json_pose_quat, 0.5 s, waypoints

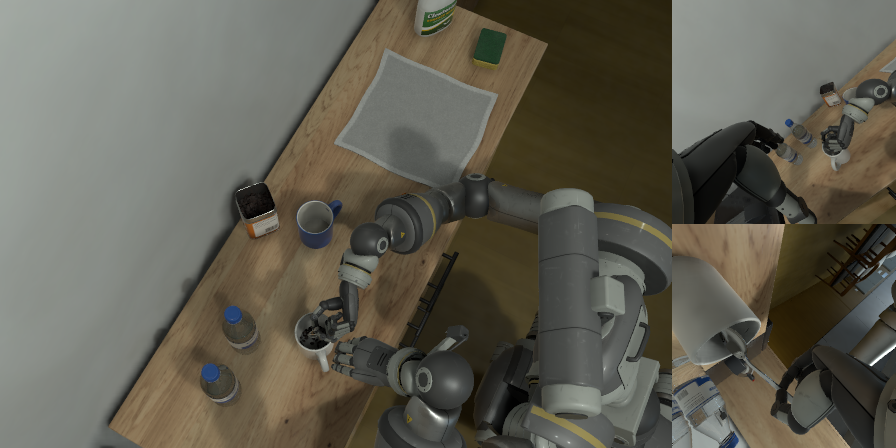R 637 199 175, 53 85 -4, -82 50 -27, 0, tips 15 32 91, 17 42 91, 6 38 53, -9 36 47, -18 35 43. L 502 240 390, 0 0 -100, -100 0 0, 81, tips 13 10 103, 18 -89 104, 3 -90 105, -11 -90 102, -24 -88 86. Camera 453 461 1470, 18 -34 -92, -88 -47 0
{"right": {"position": [0.637, 0.199, 0.175], "rotation": [0.644, -0.435, 0.577, 0.250], "gripper": 0.000, "thumb": [0.015, 0.032, 0.091], "index": [0.017, 0.042, 0.091], "middle": [0.006, 0.038, 0.053], "ring": [-0.009, 0.036, 0.047], "little": [-0.018, 0.035, 0.043]}, "left": {"position": [0.502, 0.240, 0.390], "rotation": [0.000, -0.707, 0.707, 0.000], "gripper": 0.081, "thumb": [0.013, 0.010, 0.103], "index": [0.018, -0.089, 0.104], "middle": [0.003, -0.090, 0.105], "ring": [-0.011, -0.090, 0.102], "little": [-0.024, -0.088, 0.086]}}

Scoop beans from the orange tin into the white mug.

{"right": {"position": [0.620, 0.196, 0.213], "rotation": [0.627, -0.543, 0.536, 0.157], "thumb": [0.016, 0.043, 0.085], "index": [0.018, 0.031, 0.083], "little": [-0.018, 0.034, 0.043]}}
